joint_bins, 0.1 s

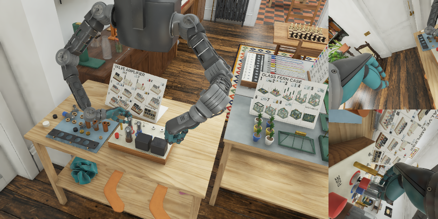R joints 38 35 -89 78 -40 68 -25, 288 -7 967, 2 97 -25, -100 2 -1, 22, tips 14 26 124, 23 63 126, 6 64 125, -10 43 55. L joints 61 42 -30 61 84 -89 -54, 652 371 1289, 2 -5 -100, -49 87 -5, 4, tips 15 -33 124, 16 -61 125, 7 -43 74, -10 -40 66. Torso joints 598. Base. Camera 1247 519 1936, -74 -24 -63, -33 94 3

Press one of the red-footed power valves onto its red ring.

128 128 128 127 128 128 128 20 128 128 128 128 128 128 128 128 128 128 128 128 128 128 128 128 128 128 128 13 128 128 128 128 128 128 128 128 128 128 128 128 128 128 128 128
